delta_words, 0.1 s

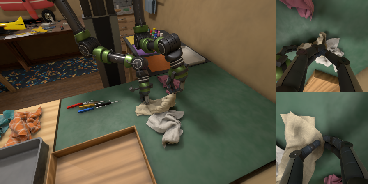R 20 583 515, 0 100 0, -29 1 96, 9, tips 0 -14 145, 12 11 147, -12 13 146. L 170 457 470, 0 100 -1, 67 0 -74, 0, tips 0 3 144, 12 0 145, -12 -6 148. Base. Camera 600, -3 70 72, 100 4 0

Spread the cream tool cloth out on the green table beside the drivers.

R left 1 down 2 away 1 tipaway 0 close 7t500503500i500495500m500496500 L right 0 open 1t500476484i500516491m500525486 B500500500
